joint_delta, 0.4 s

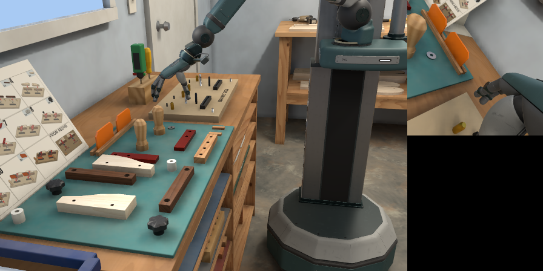R joints 67 50 88 2 0, 338 -611 869, 1 -4 -100, 40 -92 5, 96, tips 15 -12 123, 24 105 124, 6 103 126. Torso joints 636. Base. Camera 1604 -180 1284, -89 -22 -39, -23 97 -3

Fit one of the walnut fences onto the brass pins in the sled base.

R505479517503500491t500516502i500486501m500492500 B500500500
